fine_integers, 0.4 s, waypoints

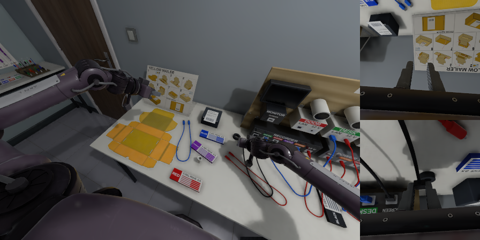R 642 -142 62, 67 11 -73, -15 99 0, 19. L 553 353 313, 76 -21 -62, 26 97 0, 25. Base. Head 24 46. Camera 129 34 659, 63 28 -72, 41 -91 0
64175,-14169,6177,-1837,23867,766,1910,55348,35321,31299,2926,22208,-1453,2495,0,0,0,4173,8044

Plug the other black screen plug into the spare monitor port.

64611,-18926,16025,-742,24423,358,10,55343,35318,31325,2929,22211,-1439,2495,4,0,1,4170,8044
